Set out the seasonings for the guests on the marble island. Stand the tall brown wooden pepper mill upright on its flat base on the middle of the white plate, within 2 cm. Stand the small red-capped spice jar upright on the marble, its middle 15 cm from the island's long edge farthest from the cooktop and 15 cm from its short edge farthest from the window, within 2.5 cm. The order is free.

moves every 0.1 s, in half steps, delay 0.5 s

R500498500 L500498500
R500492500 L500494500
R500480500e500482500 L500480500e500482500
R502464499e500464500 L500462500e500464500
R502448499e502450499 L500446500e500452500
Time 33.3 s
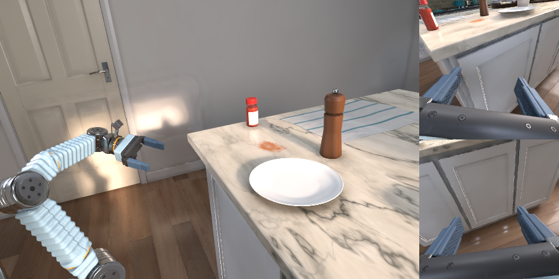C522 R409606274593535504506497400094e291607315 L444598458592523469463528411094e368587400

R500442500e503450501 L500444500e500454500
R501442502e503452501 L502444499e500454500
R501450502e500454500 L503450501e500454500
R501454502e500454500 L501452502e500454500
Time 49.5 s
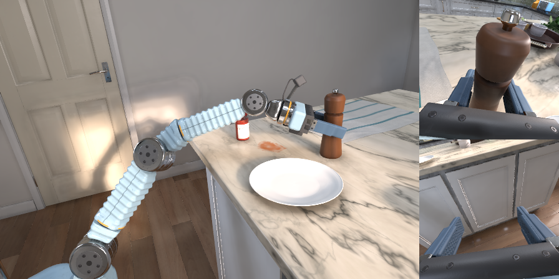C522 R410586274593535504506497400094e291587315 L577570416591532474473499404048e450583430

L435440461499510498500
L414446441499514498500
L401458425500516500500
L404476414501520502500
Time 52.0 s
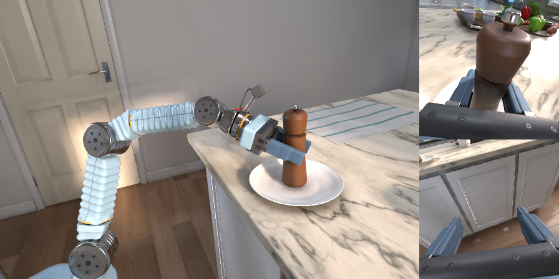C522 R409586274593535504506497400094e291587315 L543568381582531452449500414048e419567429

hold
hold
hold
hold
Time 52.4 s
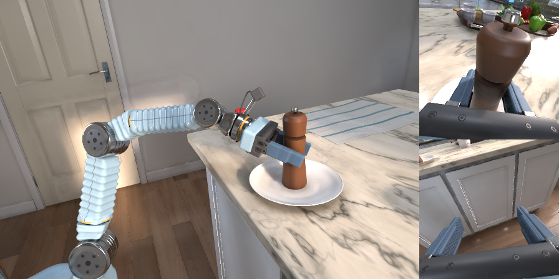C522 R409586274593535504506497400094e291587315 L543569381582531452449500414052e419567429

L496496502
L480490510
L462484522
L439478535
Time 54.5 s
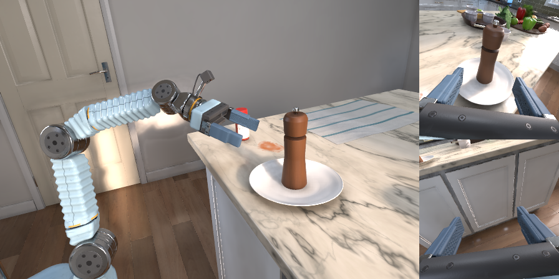C522 R409586274593535504506497400094e291587315 L515559397582531452449500414087e391564427

L498498501
hold
hold
hold
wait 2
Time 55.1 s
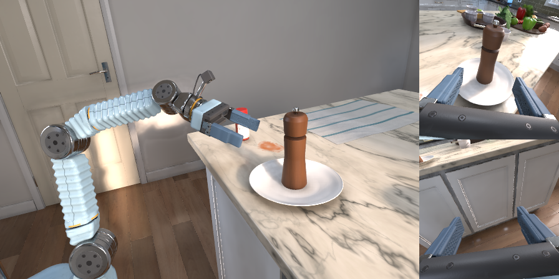C522 R409586274593535504506497400094e291587315 L516559397582531452449500414087e391564427

hold
hold
hold
hold
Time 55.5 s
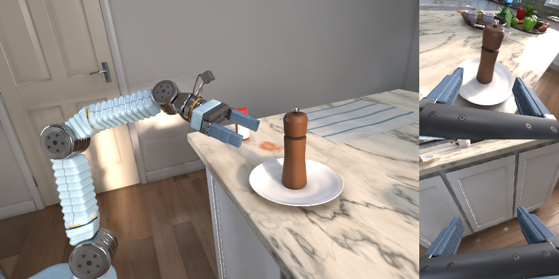C522 R409586274593535504506497400094e291587315 L516559397582531451449500414087e391564427

hold
hold
hold
hold
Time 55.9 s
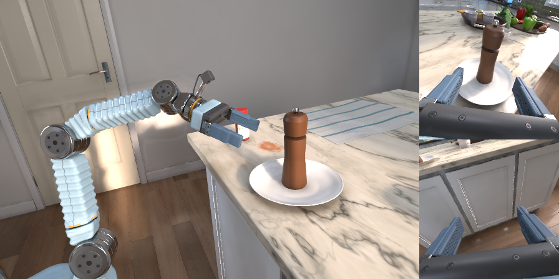C522 R409586274593535504506497400094e291587315 L516559397582531451449500414087e391564427

done
